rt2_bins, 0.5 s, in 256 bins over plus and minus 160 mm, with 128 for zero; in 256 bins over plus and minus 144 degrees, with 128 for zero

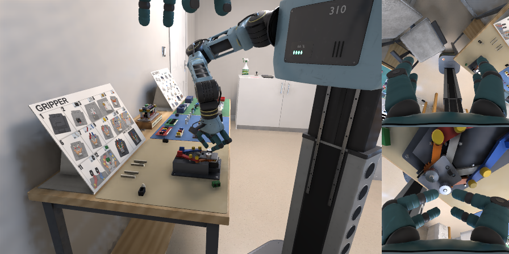R 262 -233 63, -20 -4 -98, 17 -99 0, 19, tips 19 -18 109, 19 18 109, -19 17 109, -19 -17 109. L 563 87 448, 0 0 -100, 0 -100 0, 112, tips 19 66 131, 19 -66 131, -19 -66 131, -19 66 131. Base. Camera 695 350 401, -47 -82 -33, -87 50 0

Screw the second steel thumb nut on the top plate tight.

0 142 117 128 128 128 183 211 128 128 128 128 128 128 128 128 128 128 128 128 128 128 128 128 128 128 0 128 128 128 128 128 128 128 128 128 128 128 128 128 128 128
